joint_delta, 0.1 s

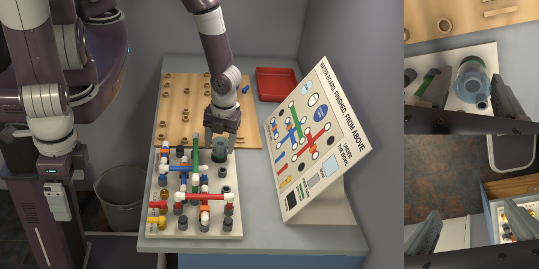R joints 80 15 15 148 -2 2 -79, 94 -382 247, 0 0 -100, 0 100 0, 94. L joints -31 48 45 65 -1 22 -79, 408 -22 67, 0 1 -100, 93 -36 -1, 58. Torso joints 923. Base. Camera 322 -905 828, 3 77 -63, 100 -1 4

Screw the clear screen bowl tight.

L501501498501506502784500 B500500500
